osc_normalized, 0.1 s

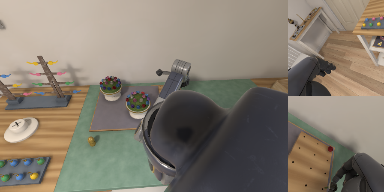R 202 -702 108, -16 0 -99, 25 -97 -4, 7, tips 15 31 124, 15 63 125, 7 44 70, -10 41 62, -22 39 57. L 422 442 294, 0 0 -100, -100 0 0, 96, tips 15 12 123, 21 -106 124, 4 -106 125, -13 -107 122, -28 -104 102. Base. Head -60 43. Camera 73 -72 638, 36 -63 -68, -87 -50 0

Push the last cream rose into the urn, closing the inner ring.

[0.101, 0.076, 0.061, 0.069, -0.009, 0.054, 0.91, 0.000, 0.000, 0.000, 0.000, 0.000, 0.000, 0.000, 0.000, 0.000, 0.000, 0.000, 0.000, 0.000, 0.000, 0.000, 0.000, 0.000, 0.000, 0.000, 0.000, 0.000, -1.00, 0.000, 0.000, 0.000, 0.000, 0.000, 0.000, 0.000, 0.000, 0.000, 0.000, 0.000, 0.000, 0.000, 0.000, 0.000, 0.000, 0.000, 0.000, 0.000, 0.000]
